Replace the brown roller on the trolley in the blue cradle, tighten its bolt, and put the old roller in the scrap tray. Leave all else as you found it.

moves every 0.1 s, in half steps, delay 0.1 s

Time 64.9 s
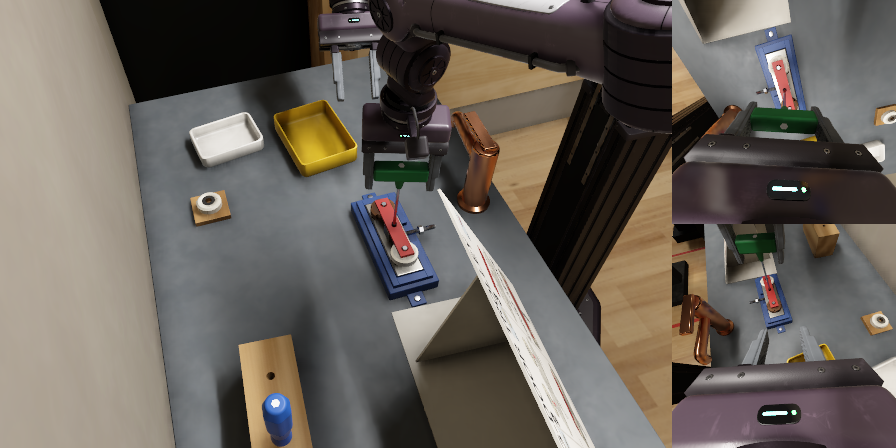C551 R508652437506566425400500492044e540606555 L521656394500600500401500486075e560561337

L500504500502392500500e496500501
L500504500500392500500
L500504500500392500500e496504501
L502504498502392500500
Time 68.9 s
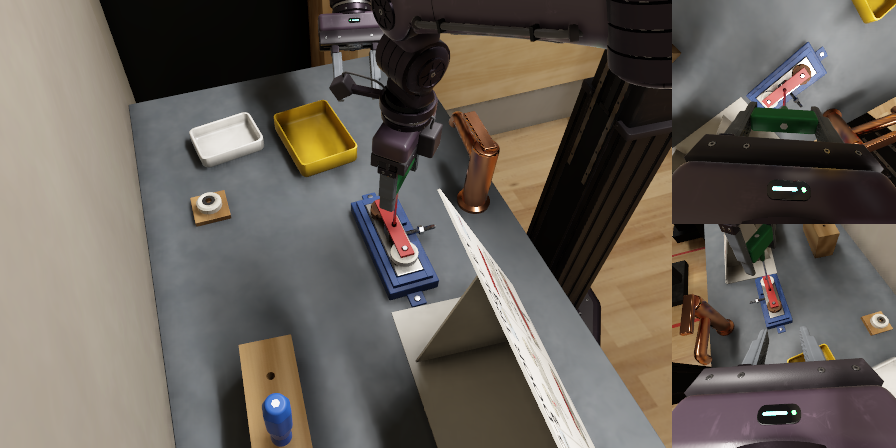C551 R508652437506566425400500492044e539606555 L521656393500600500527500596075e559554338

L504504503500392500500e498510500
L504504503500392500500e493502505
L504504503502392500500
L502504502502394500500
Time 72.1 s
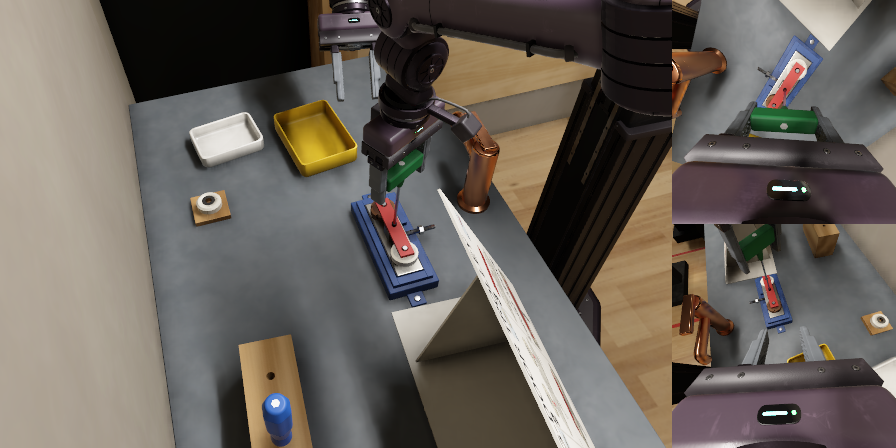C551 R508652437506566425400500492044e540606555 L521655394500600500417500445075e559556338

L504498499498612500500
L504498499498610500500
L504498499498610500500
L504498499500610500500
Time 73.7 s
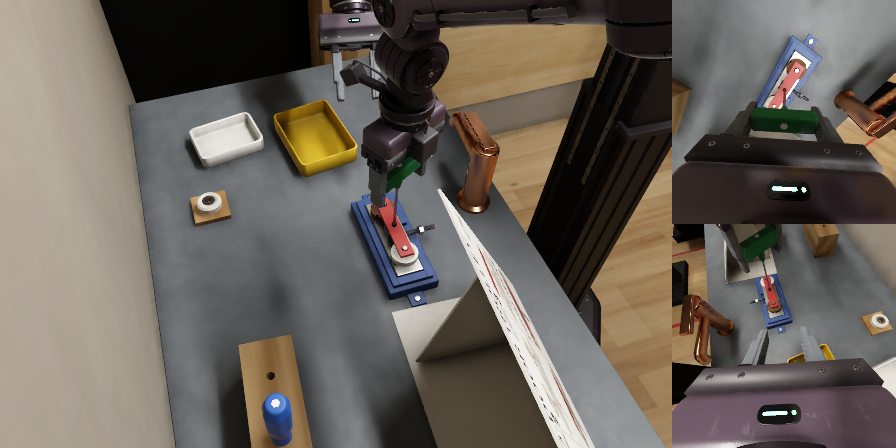C551 R508652437506566425400500492044e540606555 L521656393500600500574500568075e557549341

L504504501502398500500
L504504501502394500500
L504504501502392500500
L504504503500392500500e498506500
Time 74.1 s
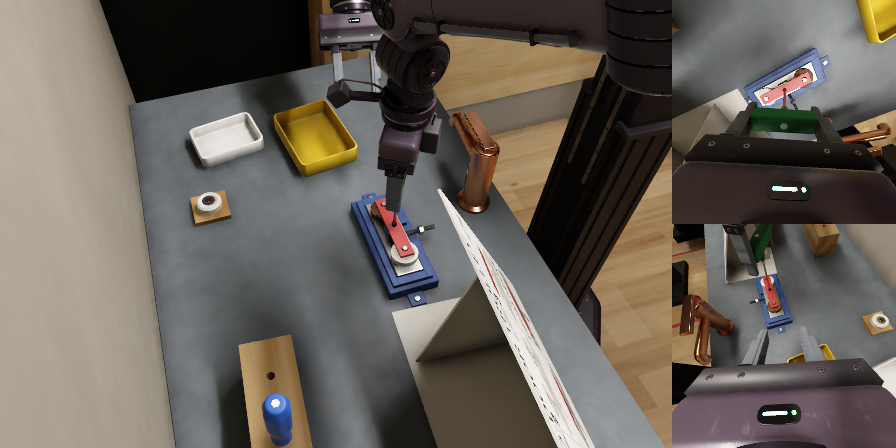C551 R508652437506566425400500492044e540606555 L521656393500600500508500600075e559555338

L504504503500392500500
L504504503500392500500
L502504502502392500500e500518500
L502504502502392500500
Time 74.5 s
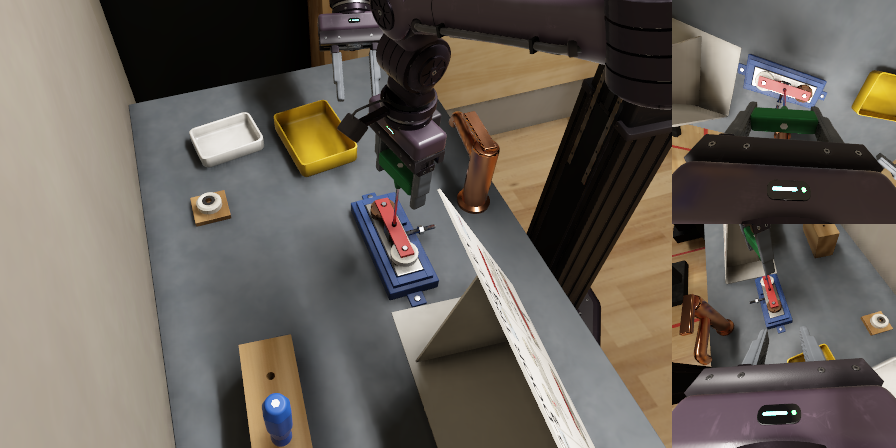C551 R508652437506566425400500492044e540606555 L521656394500600500434500575075e559557338

L502504502502394500500
Re498500500 L502504502502394500500e500514498
L502504502502392500500
L502504502500392500500
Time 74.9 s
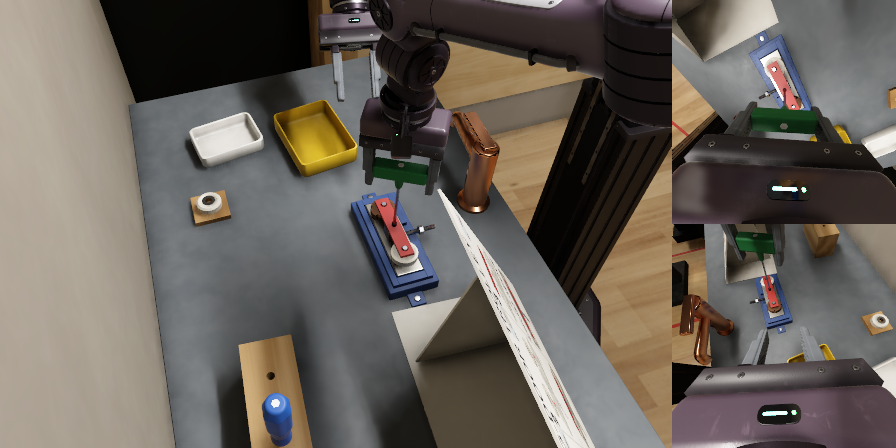C551 R508652437506566425400500492044e540606555 L521656394500600500401500516075e560559338

L500504500502392500500e498512500
Re498500500 L500504500502392500500e498494502
L500504500502392500500
L502504500500394500500
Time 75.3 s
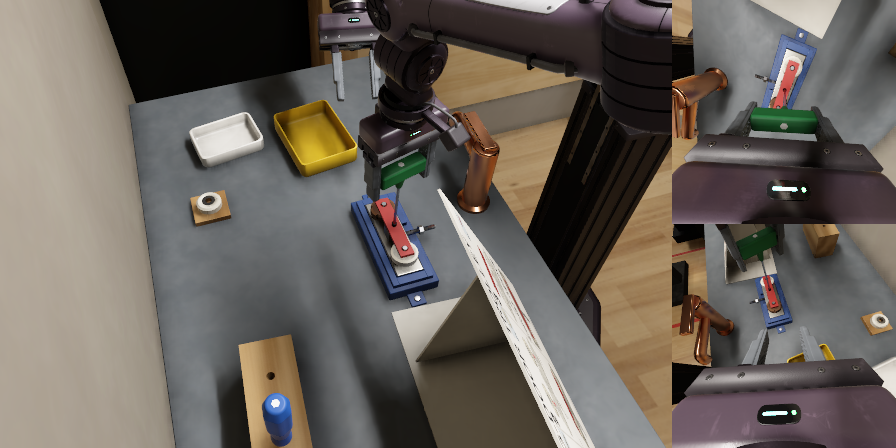C551 R508652437506566425400500492044e539605555 L521656394500600500420500440075e559560338

L502504500500394500500e500510498
L502504498502392502500e498502502
L502504498502392502500
L502504498502400500500
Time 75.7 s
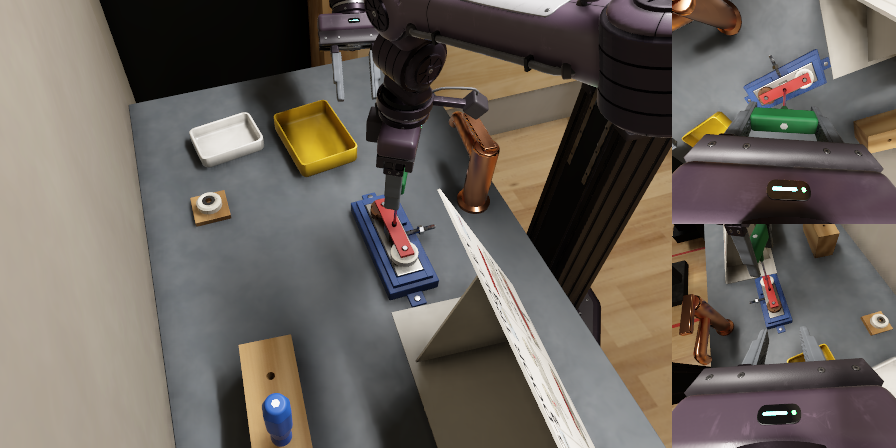C551 R508652437506566425400500492044e539605555 L521655394500600500496500400075e560562337

L502504498502436500500
hold
L502504500500494500500
hold
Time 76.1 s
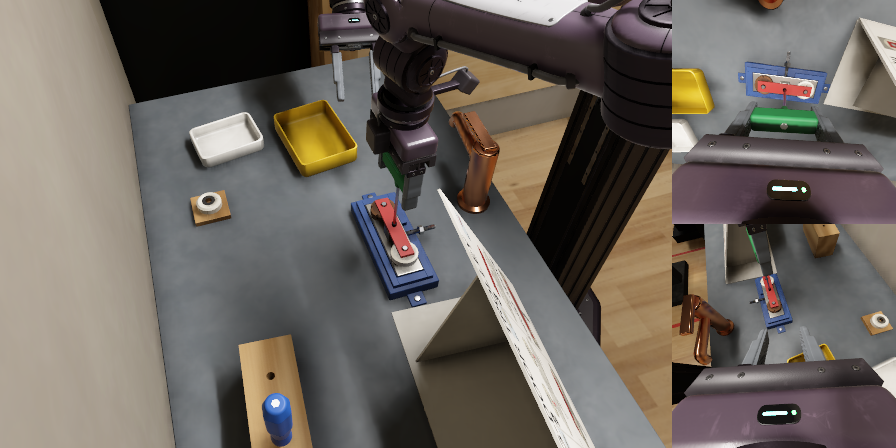C551 R508652437506566425400500492044e539605555 L520655394500600500533500405075e561563337

hold
L502500500500508500500
L502496500500520500500e496488501
L504496501500532500500
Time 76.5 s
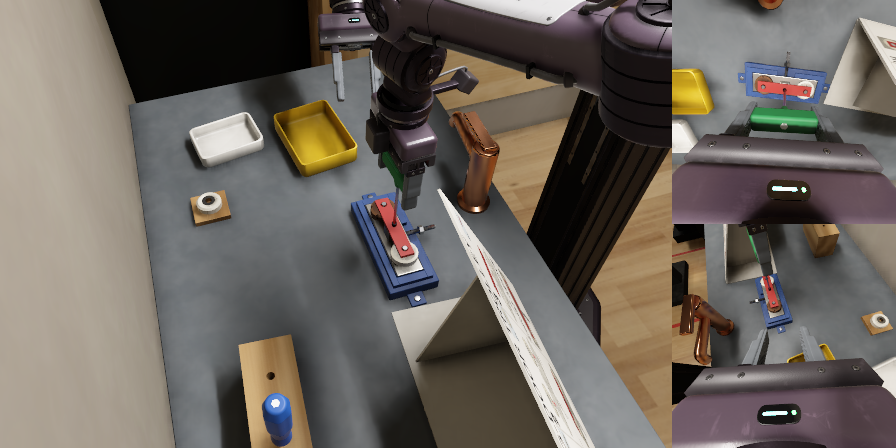C551 R508652437506566425400500492044e539606555 L520655394500600500530500405075e560563337

L504496501500546500500
L504496501500572502500
L504498501500596502500
L504500503498608500500e489484508
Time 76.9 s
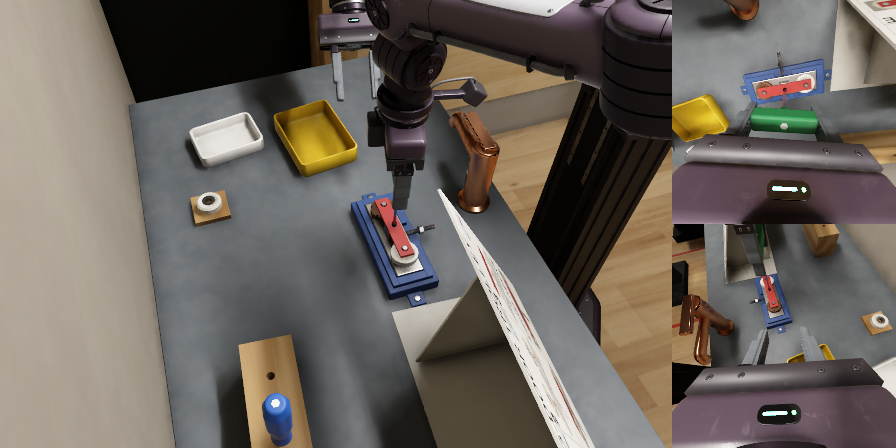C551 R508652437506566425400500492044e539606555 L521655394499600500483500401075e560561337

L504500503498610500500
L504498501498610500500
L504498501500610500500e495484505
L504498501500610500500
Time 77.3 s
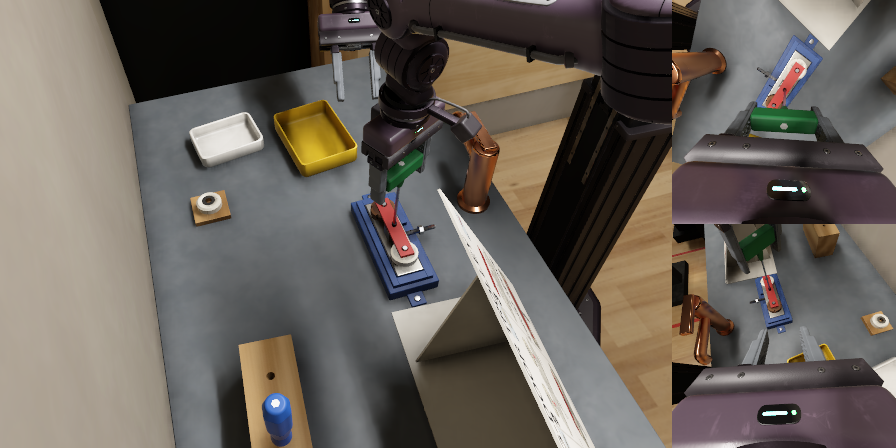C551 R508652437506566425400500492044e539605555 L521655394500600500416500446075e559557338

L504498499500608500500
L504498499498610500500
L504498499498610502500e495480505
L504498499500610500500
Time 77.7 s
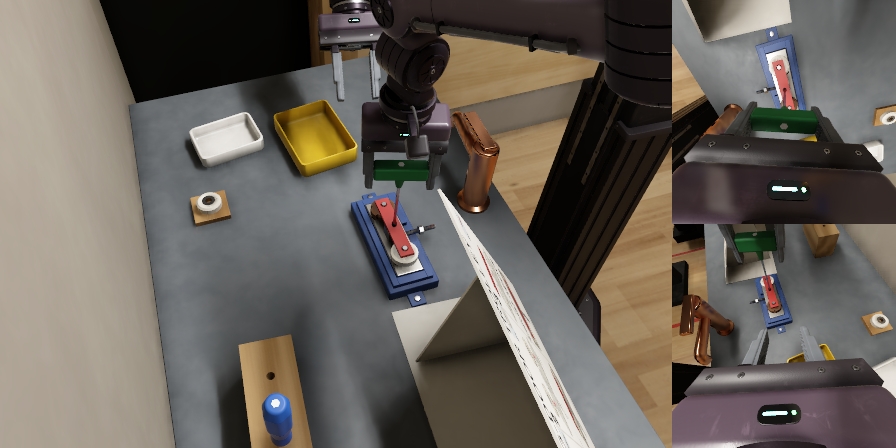C551 R508652437506566425400500492044e539605555 L521655394500600500403500526075e559554339

L502498498500610500500
L502498498498610500500e490482511
L502498498498610500500
L502498498500610500500
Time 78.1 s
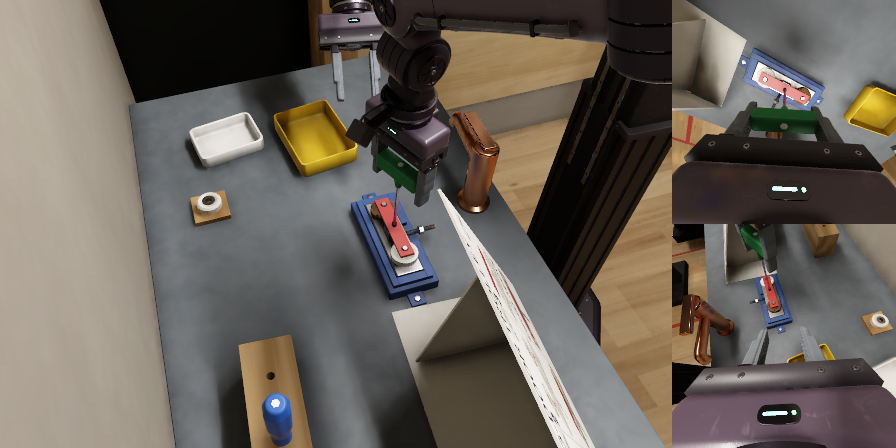C551 R508652437506566425400500492044e539605555 L522655394500600500445500584075e558551340

L502500498500610500500
L500498498500610500500e500498500
L500498500500610500500
L500498500500610500500e498500502
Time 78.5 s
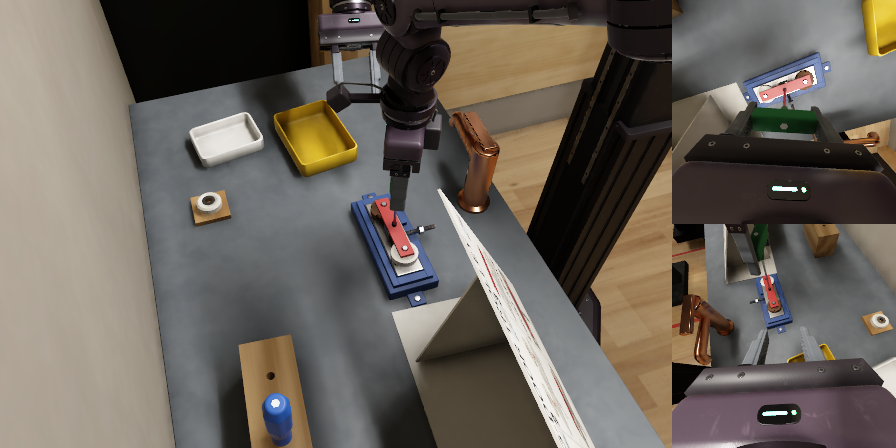C551 R508652437506566425400500492044e539605555 L521655393500600500525500597075e558548340

L500498500500610500500
L500500500500610500500
L500498500500610500500e498504502
L502498502500610500500
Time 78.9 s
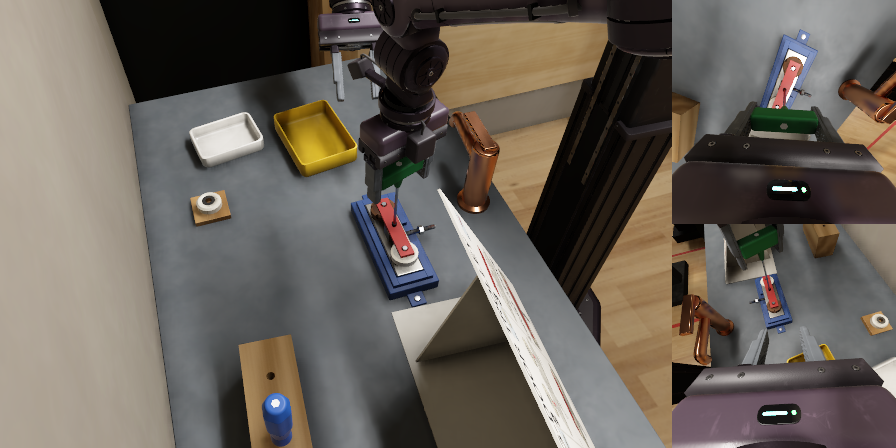C551 R508652437506566425400500492044e539606555 L521655393500600500593500537075e557548341

L502498502500610500500
L502498502500610500500
L502500502500604500500
L502502502500580500500
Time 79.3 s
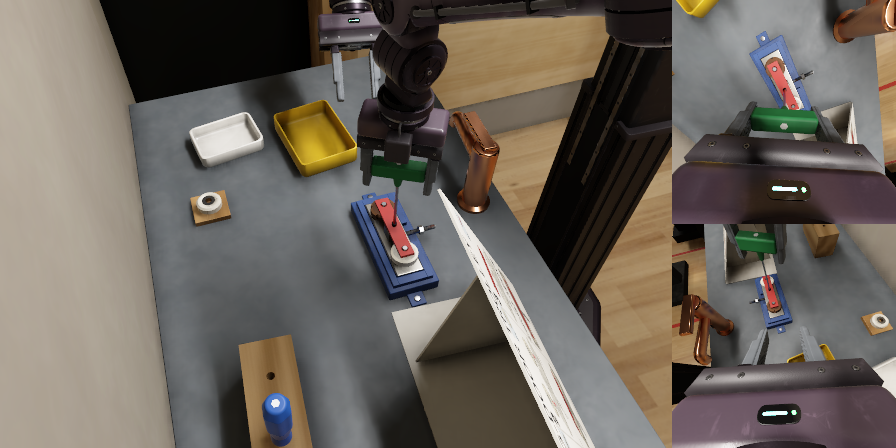C551 R508652437506566425400500492044e539606555 L520655393500600500590500457075e556545342

L502506500500542500500
L502506500500480500500
L504504499500424500500
L504504499502398500500
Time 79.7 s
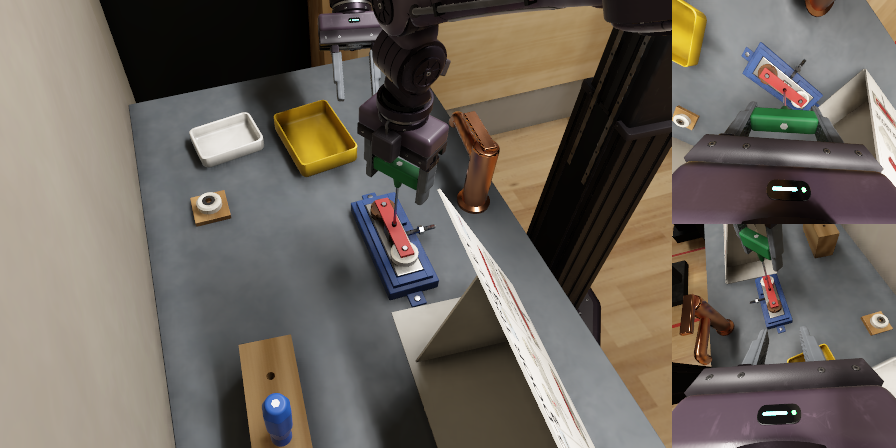C551 R508652437506566425400500492044e539606555 L520655393500600500585500447075e556546342

L504504499502394500500
L504504499502394500500
L504504499502392500500e503520494
L504504501502392500500
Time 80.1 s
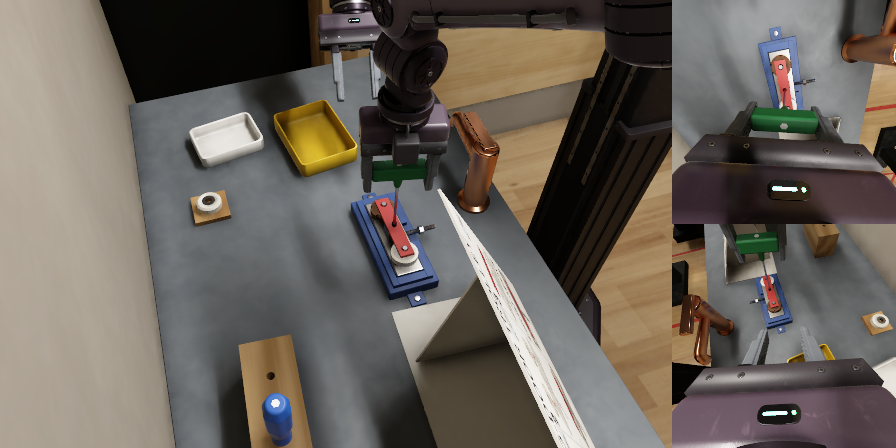C551 R508652437506566425400500492044e539606555 L521655393500600500599500513075e558550340

L504504501500392500500
L504504501500392500500
L504504501502392500500
L504504501502392500500e505512495
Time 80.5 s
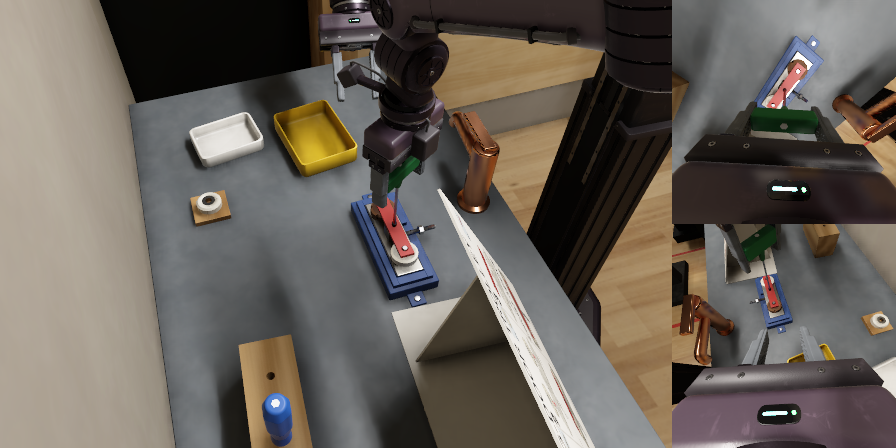C551 R508652437506566425400500492044e539605555 L521655393500600500552500585075e559555338

L504504501502392500500e500504500
L504504503500394500500
L504504503500394500500
L504504503500392500500e500514498
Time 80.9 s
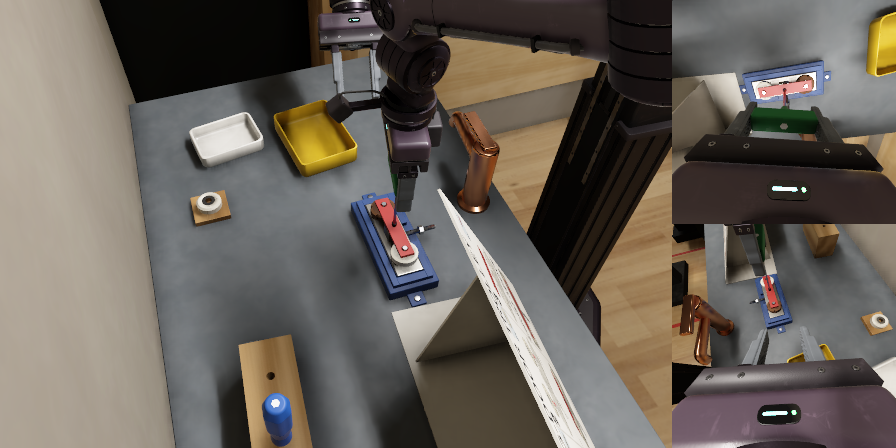C551 R508652437506566425400500492044e539605555 L521655393500600500485500599075e559556338

L504504501502392500500
L504504503502392500500
L502504502500392500500
L502504502500394500500
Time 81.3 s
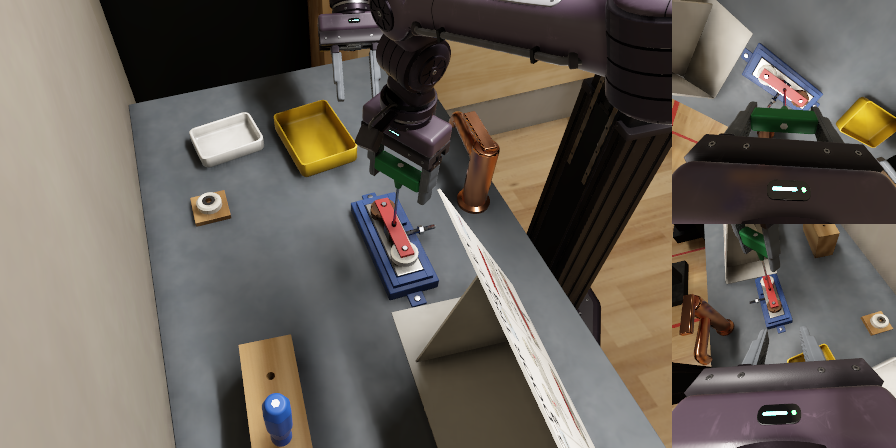C551 R508652437506566425400500492044e539605555 L521655394500600500419500559075e560559337

L502504500502394500500e500512498
Re498502498 L502504500502392500500e498494502
L502504500502392500500
L500504500500392500500e496508501
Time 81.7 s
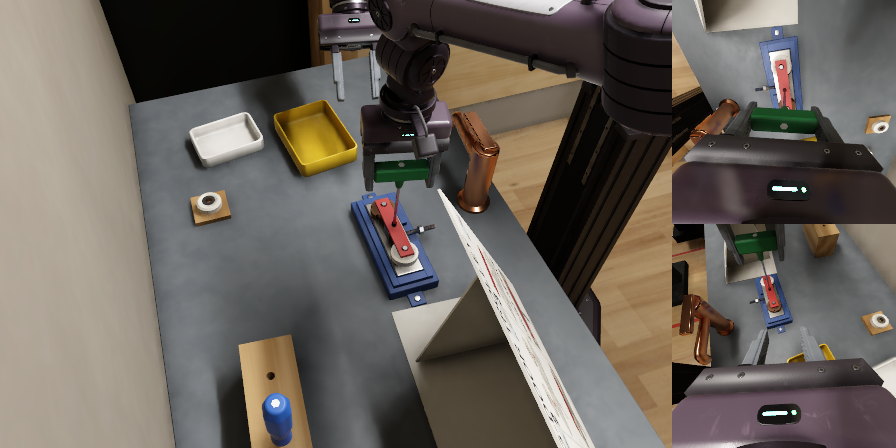C551 R508652437506566425400500492044e539605555 L521655394500600500403500474075e560560337

L500504500502392500500
Re498502498 L500504500502392500500e495496503
L500504498502394500500
L500504498500394500500e498506500
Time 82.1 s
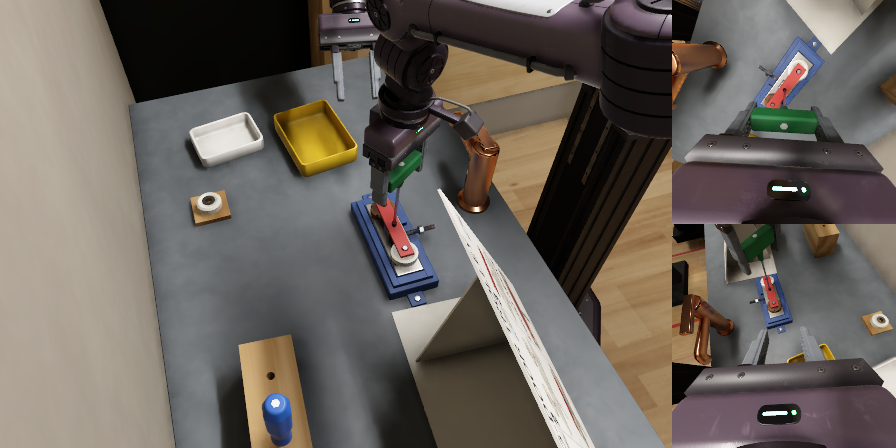C551 R508652437506566425400500492044e539605555 L521655394500600500442500418075e560560337

L502504498500396500500
L502500498500420500500
L502498498502446500500
L502494498502460500500
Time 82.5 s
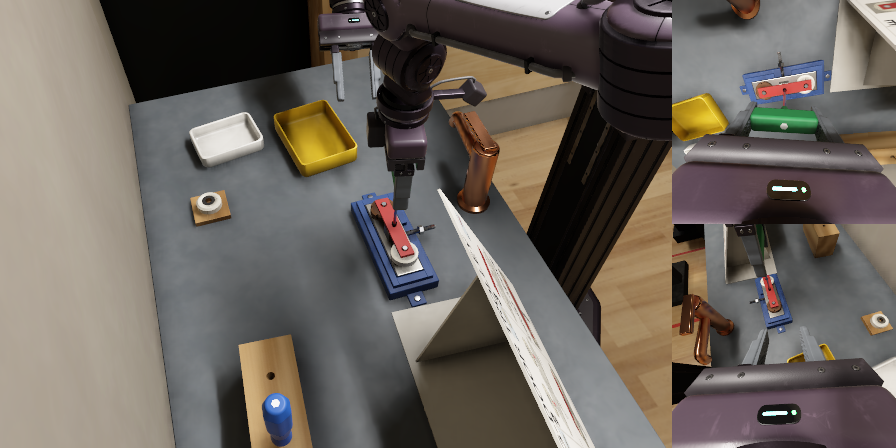C551 R508652437506566425400500492044e539606555 L520655394500600500513500401075e560563337

L504490499500468500500
L502488500500472500500e496492501
L502490502500476500500
hold
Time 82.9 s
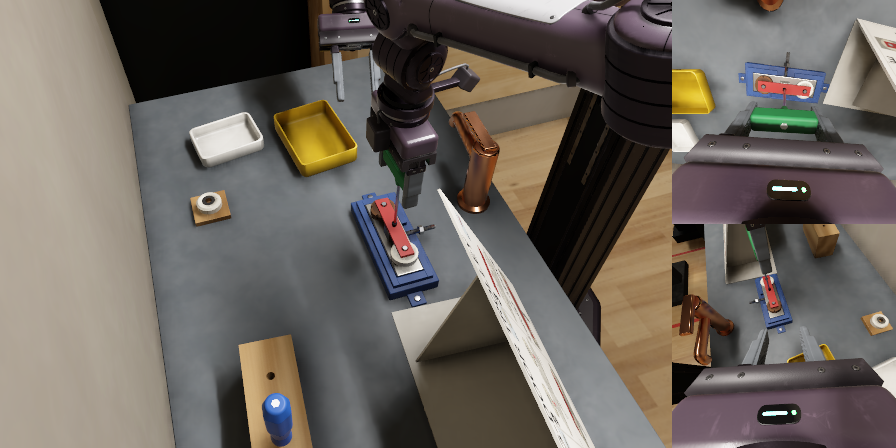C551 R508652437506566425400500492044e539606555 L520654394500600500537500407075e561562337

L502496500
hold
hold
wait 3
R506504487500498500500 L502494500500498502500
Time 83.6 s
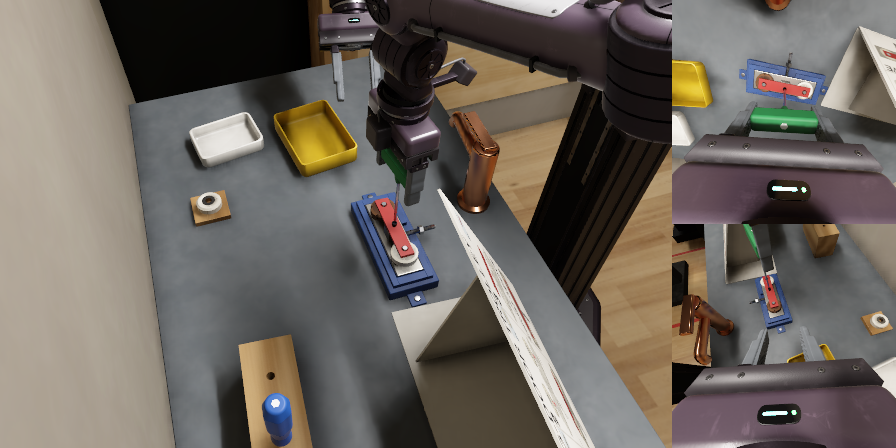C551 R508652437506566425400500492044e539606555 L520653394500600500539500408075e561562337

R511508471500496500500 L502486498500500502500e500486502
R518516448500492500500 L497474491500506500500e497464504
R525522427500488500497 L492464485500514500500e502454502
R530528412500488500500 L479462466500528500500e506448503
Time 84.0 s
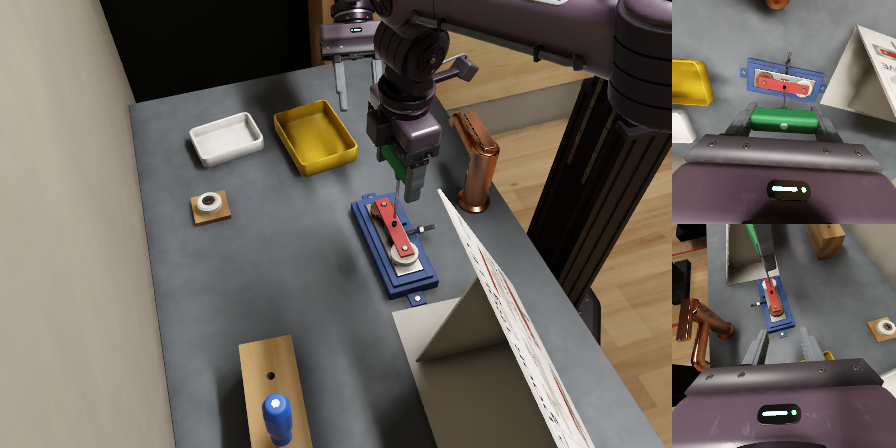C551 R510654431509566425401500488044e537609549 L520650393500600500538500407075e561558336

R533530404500486500500 L468464446500542500500e512456500
R533530402500486502500 L454470428500554500500e515470496
R531532406500486502500 L450482419498564500500e509486497
R526532421500488500500 L446490417498568500500e500488502
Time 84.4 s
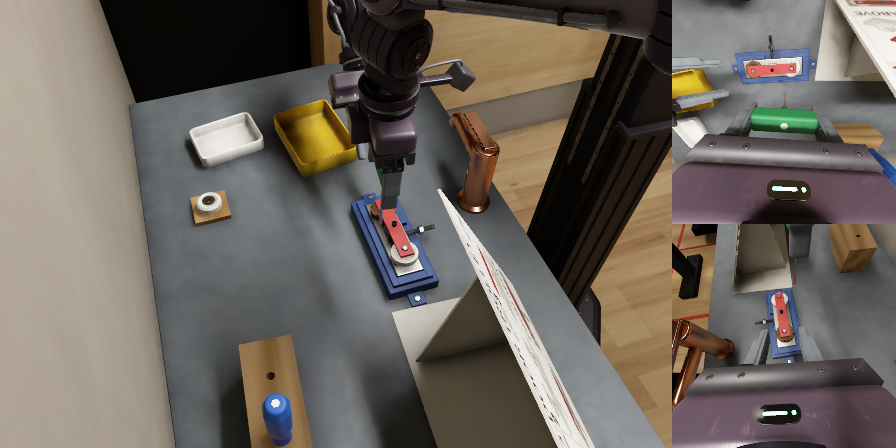C551 R516661410517566427402500478041e532616531 L513643382500600500509500400075e564549335

R521528443500492500500 L446496417498568500500e493488507
R513522470500496500500 L446500419498570500500e486494510
R506514489500498500500 L445500421498570502500
R502506498 L447504421498570502500
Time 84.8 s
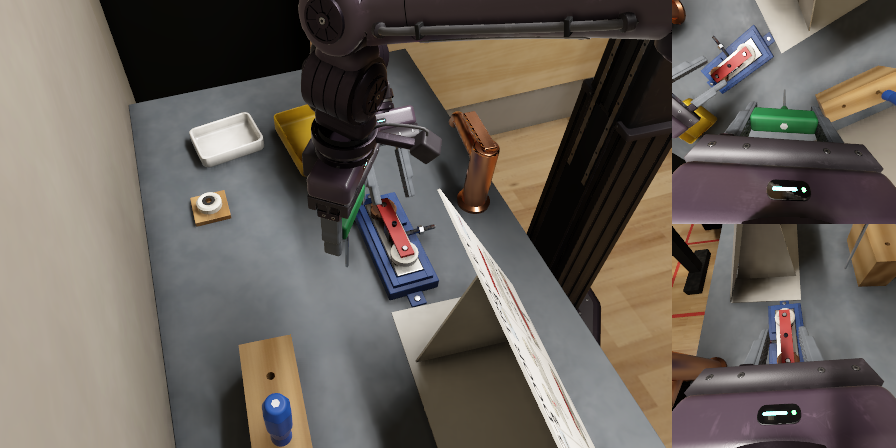C551 R520668396522566428404500471041e530619517 L498643361500600500452500412075e563546337

L446506419500570500500
L446506417500570500500
L448506419498568502500
L454508430498560502500e450526539
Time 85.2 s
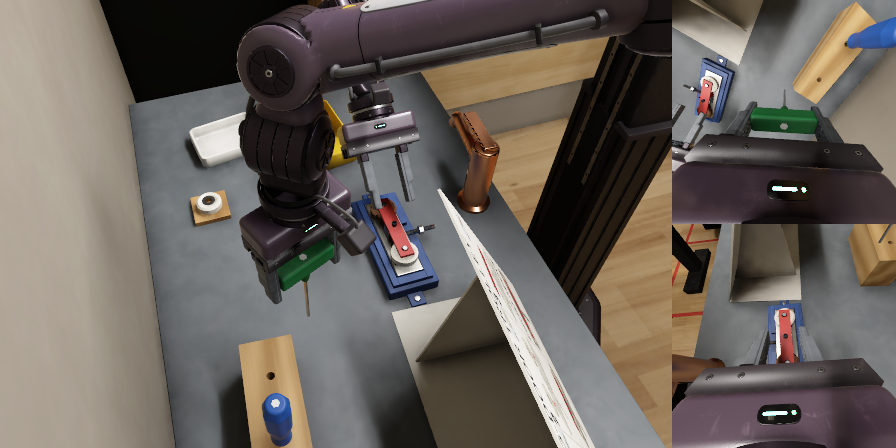C551 R520668396522566428404500471041e530619516 L486644343500600501415501448075e555547343

L462508446498548502500e451534539
L477508466498532502500e465532529
L491506482500518500500
L499502494500508500500
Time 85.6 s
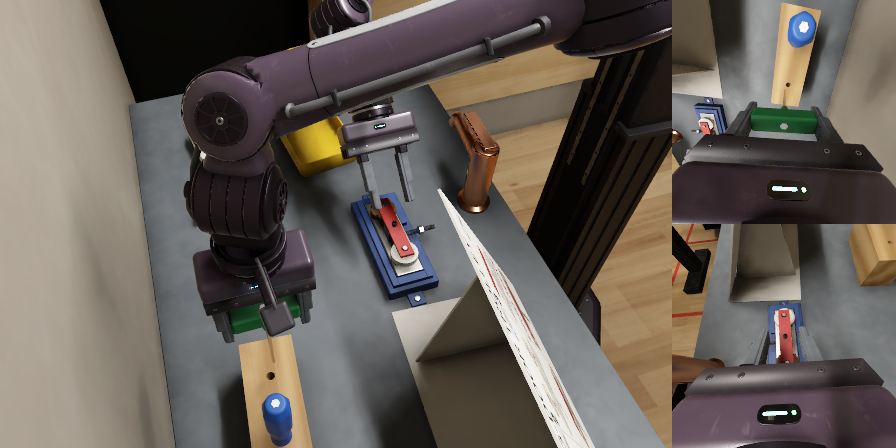C551 R520668396522566428404500471041e530619516 L478647332500600500403500477075e548553348

hold
hold
hold
hold
